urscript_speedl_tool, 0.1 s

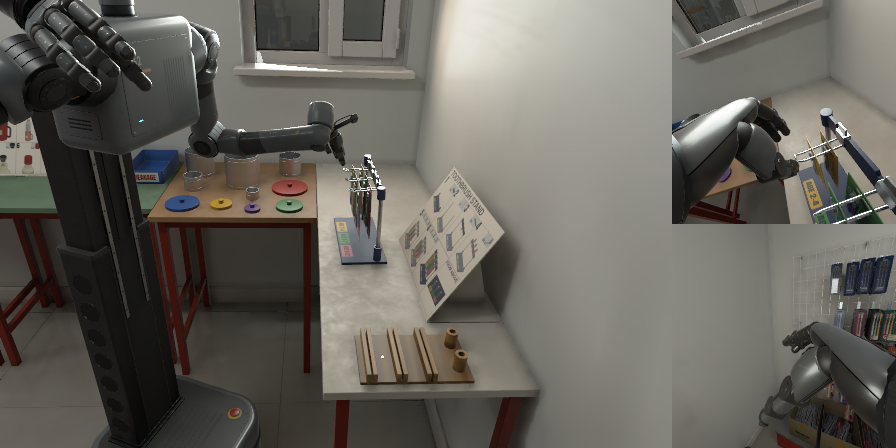R -232 101 551, 74 65 -15, 16 -39 -91, 96, tips 17 -13 122, 29 106 123, 6 107 125, -18 107 121. L 32 507 1418, 33 93 15, 16 10 -98, 41, tips 17 -18 123, 26 -75 125, 6 -76 125, -13 -41 67. Base. Camera 772, 1 47 88, 100 -3 0

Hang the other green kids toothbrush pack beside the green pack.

speedl(in_tool([0.000, 0.000, 0.000, 0.00, 0.00, 0.00]), a=5) # right
rq_move(0) # right
set_thumb([0.000, 0.000, 0.000]) # right
set_index([0.000, 0.000, 0.000]) # right
set_middle([0.000, 0.000, 0.000]) # right
set_ring([0.000, 0.000, 0.000]) # right
speedl(in_tool([-0.030, -0.035, -0.091, -0.17, 0.00, 0.86]), a=5) # left
rq_move(146) # left
set_thumb([0.000, 0.000, 0.000]) # left
set_index([0.000, 0.000, 0.000]) # left
set_middle([0.000, 0.000, 0.000]) # left
set_ring([0.000, 0.000, 0.000]) # left
set_base([0.000, 0.000, 0.00])
